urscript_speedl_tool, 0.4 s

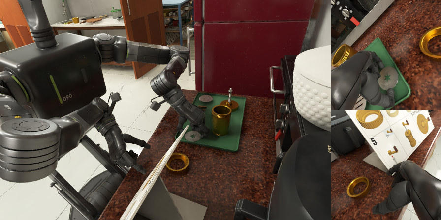R -114 474 435, 76 65 -4, -5 0 -100, 59, tips 15 -4 125, 15 97 126, 6 44 74, -10 40 66, -21 39 60. L 49 506 554, 0 100 1, -89 0 46, 37, tips 15 -11 113, 15 -82 113, 6 -44 74, -10 -40 66, -21 -39 60. Base. Camera 513, -6 57 82, 99 10 0

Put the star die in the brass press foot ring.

speedl(in_tool([0.000, 0.000, 0.000, 0.00, 0.00, 0.00]), a=5) # right
rq_move(97) # right
set_thumb([0.000, 0.000, 0.000]) # right
set_index([0.000, 0.000, 0.000]) # right
set_middle([0.000, 0.000, 0.000]) # right
set_ring([0.000, 0.000, 0.000]) # right
set_little([0.000, 0.000, 0.000]) # right
speedl(in_tool([0.000, 0.000, 0.012, 0.00, 0.00, 0.00]), a=5) # left
rq_move(173) # left
set_thumb([0.002, -0.003, 0.002]) # left
set_index([0.002, 0.006, 0.000]) # left
set_middle([0.000, 0.000, 0.000]) # left
set_ring([0.000, 0.000, 0.000]) # left
set_little([0.000, 0.000, 0.000]) # left
set_base([0.000, 0.000, 0.000])
